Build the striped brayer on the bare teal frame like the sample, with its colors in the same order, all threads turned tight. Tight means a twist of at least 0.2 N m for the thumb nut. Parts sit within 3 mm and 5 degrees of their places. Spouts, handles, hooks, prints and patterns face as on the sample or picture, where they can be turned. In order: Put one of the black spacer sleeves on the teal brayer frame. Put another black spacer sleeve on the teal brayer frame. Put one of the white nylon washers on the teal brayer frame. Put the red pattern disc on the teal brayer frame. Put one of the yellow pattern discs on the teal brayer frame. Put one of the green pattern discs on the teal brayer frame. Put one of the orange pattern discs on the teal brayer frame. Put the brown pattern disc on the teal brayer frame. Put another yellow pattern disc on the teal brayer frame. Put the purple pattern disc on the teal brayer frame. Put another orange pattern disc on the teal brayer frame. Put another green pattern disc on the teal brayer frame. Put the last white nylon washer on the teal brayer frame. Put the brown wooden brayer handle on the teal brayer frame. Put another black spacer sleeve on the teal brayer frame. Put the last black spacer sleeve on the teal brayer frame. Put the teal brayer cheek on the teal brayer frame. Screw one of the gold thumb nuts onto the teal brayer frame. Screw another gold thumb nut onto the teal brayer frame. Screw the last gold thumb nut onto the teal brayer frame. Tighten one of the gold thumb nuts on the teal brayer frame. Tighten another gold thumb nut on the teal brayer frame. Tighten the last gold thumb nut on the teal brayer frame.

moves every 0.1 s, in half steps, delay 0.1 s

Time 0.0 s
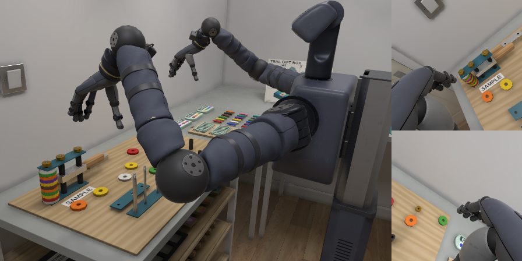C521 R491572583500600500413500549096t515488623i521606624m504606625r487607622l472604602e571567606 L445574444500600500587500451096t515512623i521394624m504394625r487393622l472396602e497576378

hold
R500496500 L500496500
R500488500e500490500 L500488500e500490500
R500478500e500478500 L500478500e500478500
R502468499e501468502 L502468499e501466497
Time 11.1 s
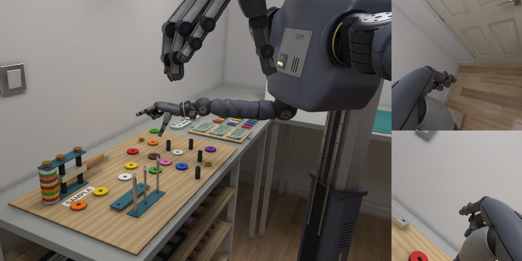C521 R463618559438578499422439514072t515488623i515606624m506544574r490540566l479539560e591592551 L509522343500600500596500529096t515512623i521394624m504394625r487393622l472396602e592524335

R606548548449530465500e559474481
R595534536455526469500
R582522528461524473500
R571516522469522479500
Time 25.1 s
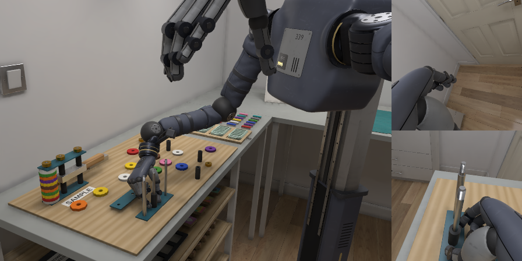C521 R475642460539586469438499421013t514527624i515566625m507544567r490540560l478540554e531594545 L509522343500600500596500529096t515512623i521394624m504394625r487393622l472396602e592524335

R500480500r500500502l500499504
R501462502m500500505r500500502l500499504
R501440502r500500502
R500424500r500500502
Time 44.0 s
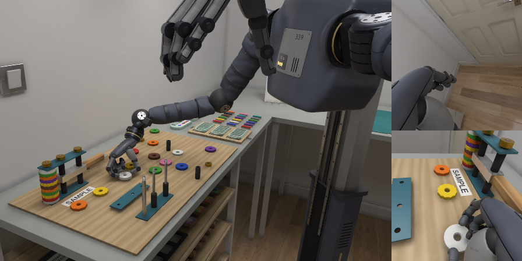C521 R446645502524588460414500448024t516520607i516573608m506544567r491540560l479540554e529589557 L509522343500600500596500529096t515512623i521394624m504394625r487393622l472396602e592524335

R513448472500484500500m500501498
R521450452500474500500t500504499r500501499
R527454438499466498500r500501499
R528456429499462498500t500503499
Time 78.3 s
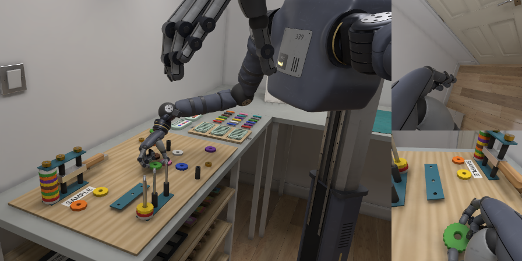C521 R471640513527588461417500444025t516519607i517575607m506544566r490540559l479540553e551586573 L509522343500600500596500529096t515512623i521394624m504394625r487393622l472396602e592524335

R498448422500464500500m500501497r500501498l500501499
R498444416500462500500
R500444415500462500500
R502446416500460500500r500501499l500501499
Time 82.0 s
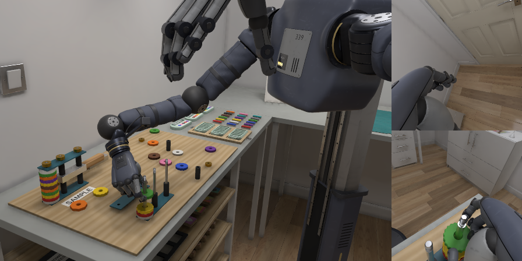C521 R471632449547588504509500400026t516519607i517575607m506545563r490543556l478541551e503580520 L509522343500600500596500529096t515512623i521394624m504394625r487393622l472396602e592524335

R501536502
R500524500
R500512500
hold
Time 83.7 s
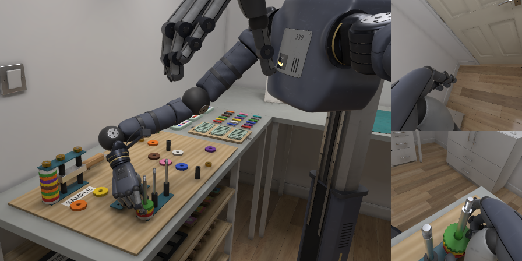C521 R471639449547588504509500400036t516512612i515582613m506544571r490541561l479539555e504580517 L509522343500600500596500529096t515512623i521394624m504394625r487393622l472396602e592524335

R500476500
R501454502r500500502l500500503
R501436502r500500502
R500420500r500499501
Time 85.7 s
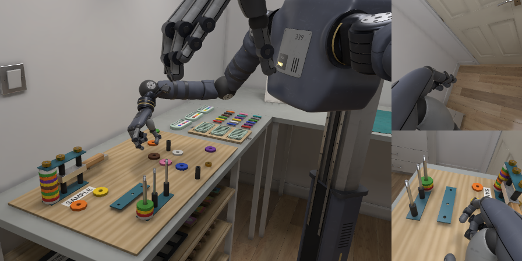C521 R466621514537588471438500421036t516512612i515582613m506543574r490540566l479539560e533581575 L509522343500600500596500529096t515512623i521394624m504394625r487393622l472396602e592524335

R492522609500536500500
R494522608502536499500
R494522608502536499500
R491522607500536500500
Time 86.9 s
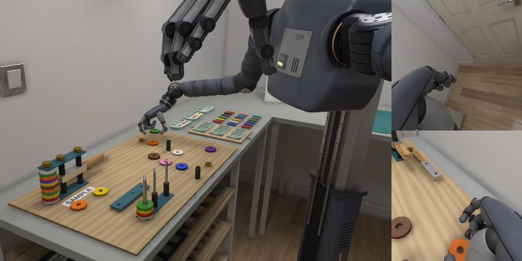C521 R461635578507588453401500486036t516512612i515582613m506543574r490540566l479539560e555576586 L509522343500600500596500529096t515512623i521394624m504394625r487393622l472396602e592524335

R498536507
R500524500
hold
R502502499
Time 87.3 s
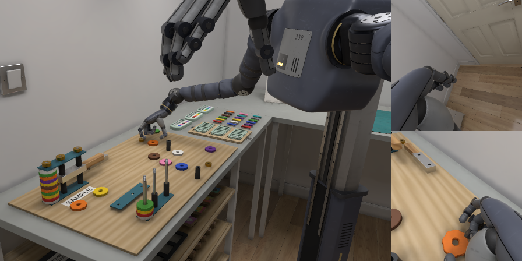C521 R460641580506588453401500488036t516512612i515582613m506543574r490540566l479539560e553578583 L509522343500600500596500529096t515512623i521394624m504394625r487393622l472396602e592524335

hold
hold
R500512500t500499501i500500501
R500526500
R500530500
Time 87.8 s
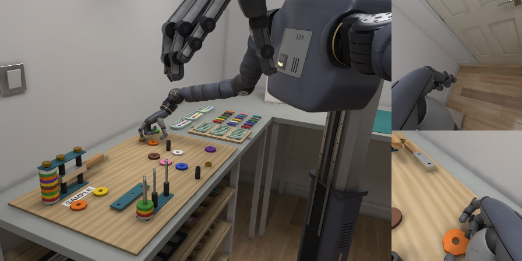C521 R460642580506588454401500487036t516512612i515582613m506543574r490540566l479539560e552579583 L509522343500600500596500529096t515512623i521394624m504394625r487393622l472396602e592524335

R500522500
R500514500
hold
R501508497t498501500i499500500
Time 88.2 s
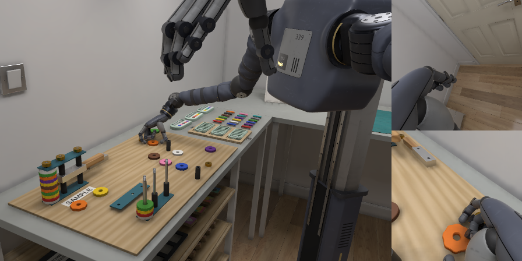C521 R460646580506588453401500487037t516511612i516582613m506543574r490540566l479539560e550580581 L509522343500600500596500529096t515512623i521394624m504394625r487393622l472396602e592524335

hold
Rt499505495i500496494
Rt500506494i501495494
Ri501495496
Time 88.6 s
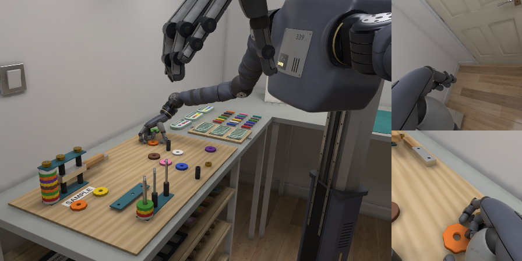C521 R460647580506588454401500487035t516512611i515581612m506543574r490540566l479539560e550580581 L509522343500600500596500529096t515512623i521394624m504394625r487393622l472396602e592524335

R498500501t501505498i501496499
Rt501505500i501495500
Rt500501500i500499500
Rt500503499i500496498m500500499r500500498l500500498
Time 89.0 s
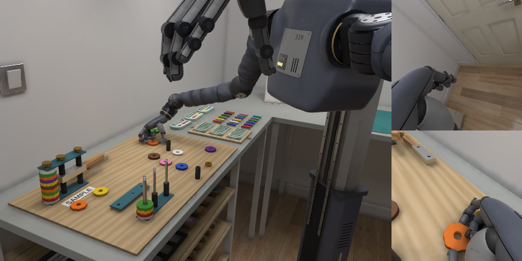C521 R460648580506588453401500487027t516518607i516576608m506543574r490540566l479539560e550580581 L509522343500600500596500529096t515512623i521394624m504394625r487393622l472396602e592524335

Rt500507498i501493497m500500497r500500497
Rt500508498i501492497r500500497l501500497
Ri501492498m500500497r500500497
R500496500t500508498m500500497r500500497l501501497
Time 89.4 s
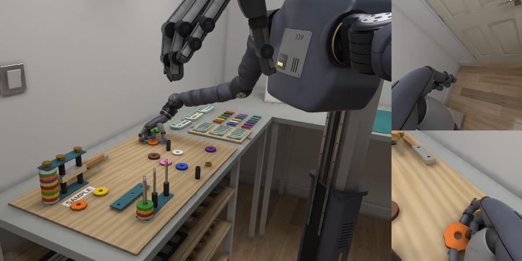C521 R460647580506588453401500487025t516519606i516575607m506543571r490540563l479539557e550580581 L509522343500600500596500529096t515512623i521394624m504394625r487393622l472396602e592524335

R502484499m500500497r500500497
R501468497m500500497r500500497l500500498
R500454489500496500500m500500497r500500497l500500498
R501446478500492500500
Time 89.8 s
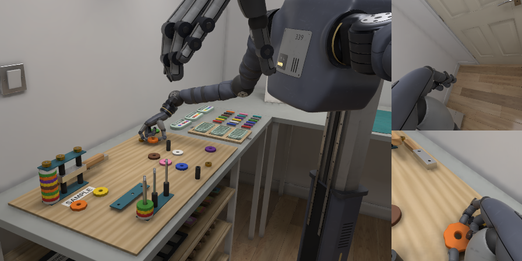C521 R460643580506588454401500487025t516519606i516575607m506543567r490540560l479540554e552579582 L509522343500600500596500529096t515512623i521394624m504394625r487393622l472396602e592524335

R504448456500486500500m500500497r500501498l500501498
R506456432498478501500e507486514
R507466413498470501500
R505472401500466500500m500501499r499501499l500501499
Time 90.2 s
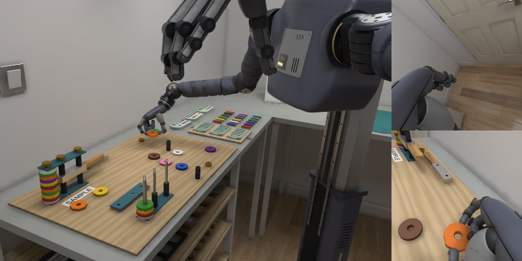C521 R461633569512588455403500475025t516519606i516575607m506543564r490541557l479541552e555576586 L509522343500600500596500529096t515512623i521394624m504394625r487393622l472396602e592524335

R505476394500466500500
R507476394500464500500
R507476394498464501500t501507498m500501499r500502499
R507476394498464501500
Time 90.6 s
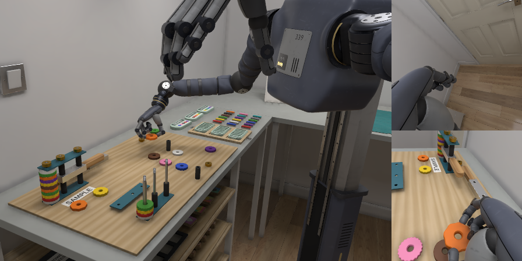C521 R463628547523589460413500450026t516519606i516575607m506544563r490541557l478542551e551576585 L509522343500600500596500529096t515512623i521394624m504394625r487393622l472396602e592524335

R507476394499466498500
R508476396500466500500
R509476393498464501500
R509476393498464501500
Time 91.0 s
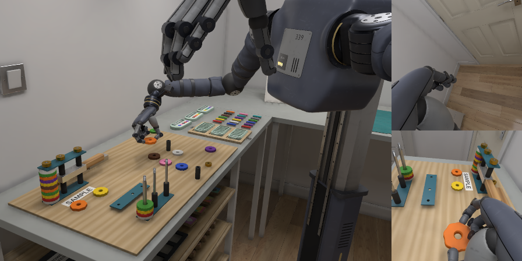C521 R465623524533589467429500430026t517519606i516575607m506545562r490543556l478542551e541578581 L509522343500600500596500529096t515512623i521394624m504394625r487393622l472396602e592524335

R509476393500464500500
R507476394500466500500
R507476394500466500500
R509476393499464498500
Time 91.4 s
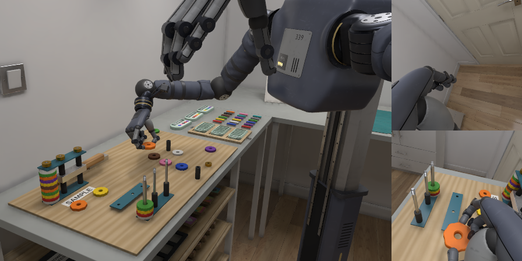C521 R467618502540588477450500414026t517519606i516575607m506545562r490543556l478542551e529581572 L509522343500600500596500529096t515512623i521394624m504394625r487393622l472396602e592524335

R509478393500464500500
R509476393498466501500
R509476393498466501500
R509476393500464500500
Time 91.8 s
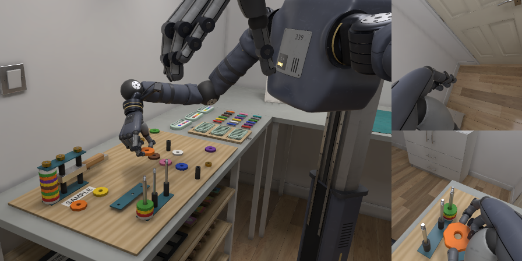C521 R468613479545588488474500403026t517519606i516575607m506545562r490543556l478542551e515582556 L509522343500600500596500529096t515512623i521394624m504394625r487393622l472396602e592524335

R510476395500466500500
R511478399500468500500
R510486414500472500500
R507496434498478501500
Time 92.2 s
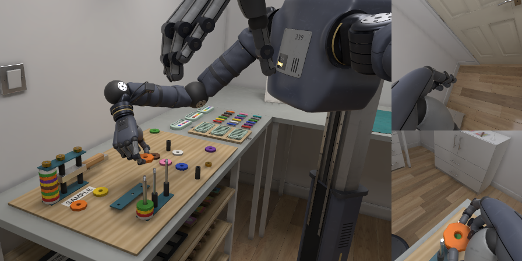C521 R470608458547588500499500400026t517519606i516575607m506545562r490543556l478542551e504579536 L509522343500600500596500529096t515512623i521394624m504394625r487393622l472396602e592524335

R504510458498486501500
R502522476500492500500
R501526491
R501524497
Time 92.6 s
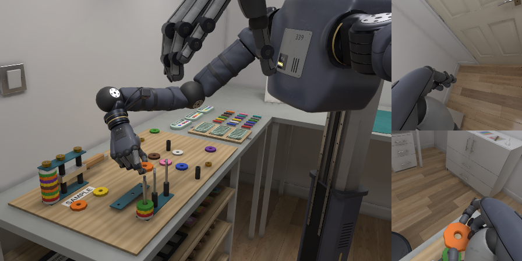C521 R471611449547588504509500400026t517519606i516575607m506545562r490543556l478542551e500577525 L509522343500600500596500529096t515512623i521394624m504394625r487393622l472396602e592524335

R500516500
hold
hold
hold
R501502502
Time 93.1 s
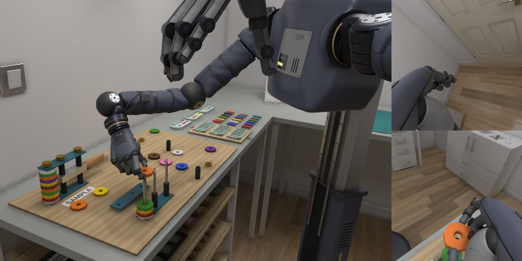C521 R471614449547588504508500400026t517519606i516575607m506545562r490543556l478542551e501577524 L509522343500600500596500529096t515512623i521394624m504394625r487393622l472396602e592524335

hold
R500506500
R500508500
R500510500t499507498
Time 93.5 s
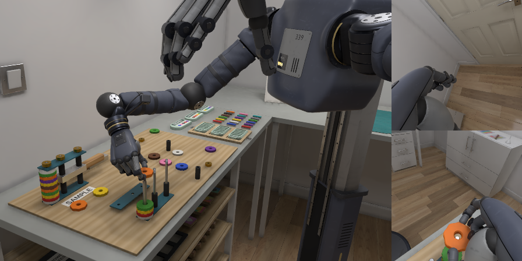C521 R471615449547588504508500400026t517519606i516575607m506545562r490543556l478542551e501578524 L509522343500600500596500529096t515512623i521394624m504394625r487393622l472396602e592524335

R500512500
R501518502
R501526502
R500534500
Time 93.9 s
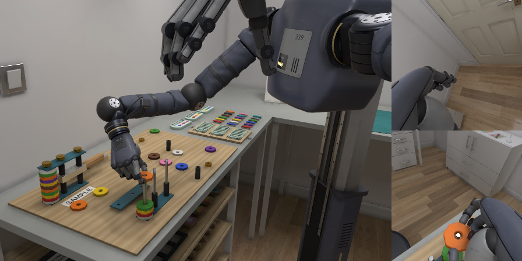C521 R471618449547588504508500400026t516519606i516575607m506545562r490543556l478542551e501578524 L509522343500600500596500529096t515512623i521394624m504394625r487393622l472396602e592524335

R499544498
R500552500
R500554500
R500550500
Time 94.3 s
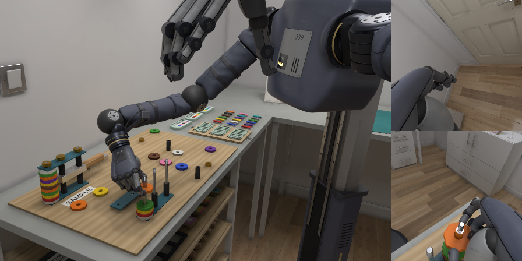C521 R471628449547588504508500400026t516519606i516576607m506545562r490543556l478542551e502579522 L509522343500600500596500529096t515512623i521394624m504394625r487393622l472396602e592524335

R500542500
R501532502
R501522502
hold
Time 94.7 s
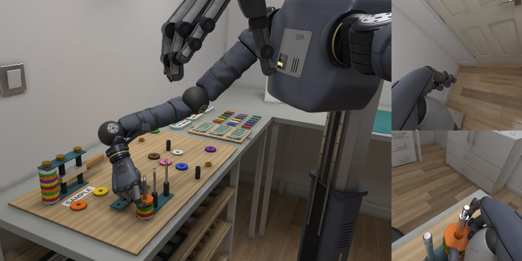C521 R471636449547588504508500400026t516520606i516576607m506545562r490543556l478542551e503580519 L509522343500600500596500529096t515512623i521394624m504394625r487393622l472396602e592524335

R500502500
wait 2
Rt500504499i501495499
R500500500t501500500i500499500
Rt499499500i500501500
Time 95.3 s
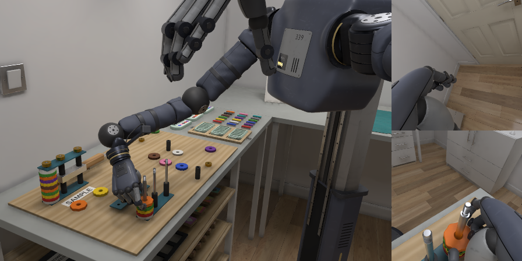C521 R471637449547588504508500400026t516519606i516576607m506545562r490543556l478542551e504580519 L509522343500600500596500529096t515512623i521394624m504394625r487393622l472396602e592524335

Rt499497501i500503501
Rt499496503i499504503
Rt499495504i499505505m500499503r500499502l500499501
Ri499503504m500499506r500497503l500500503
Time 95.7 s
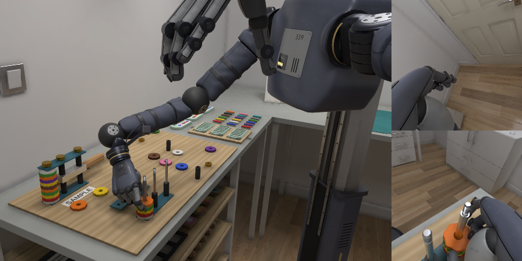C521 R471637449547588504508500400032t515516609i516580610m506545562r490543556l478542551e503580519 L509522343500600500596500529096t515512623i521394624m504394625r487393622l472396602e592524335

Rt500497502r500498506l500499503
Rm500500506r500499504l501497504
Rm500500506l501498504
R500490500r500500502l501499503
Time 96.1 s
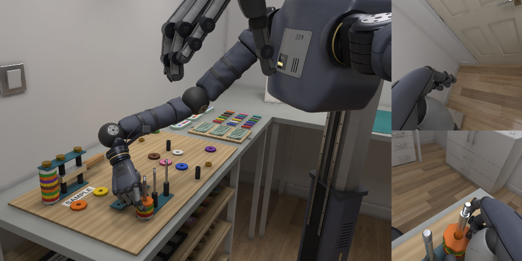C521 R471637449547588504508500400036t515512611i515582613m506544570r490540562l478539556e503580519 L509522343500600500596500529096t515512623i521394624m504394625r487393622l472396602e592524335

R500474500m500500503r500500502
R500456500r500500502l500500502
R501440502r500500502
R499424504r500500502
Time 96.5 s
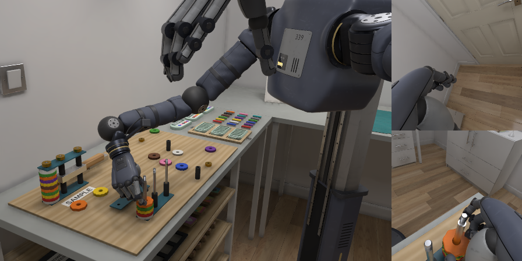C521 R471630449547588504508500400036t515512611i515582613m506544574r490540564l479539559e503580520 L509522343500600500596500529096t515512623i521394624m504394625r487393622l472396602e592524335

R501416508r500500502
R498422518500502500500
R499440532500504500500
R496462550500506500500
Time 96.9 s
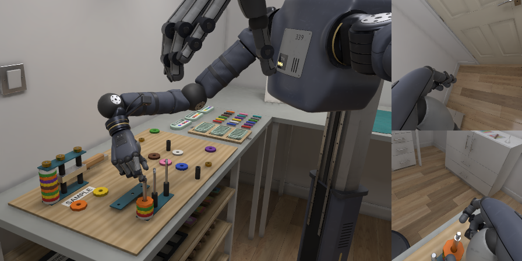C521 R471614452546588504507500400036t515512611i515582613m506544574r490540566l478539559e502579526 L509522343500600500596500529096t515512623i521394624m504394625r487393622l472396602e592524335

R496486567499510498500
R495508582499512498500
R495524595500512500500
R495534599500514500500
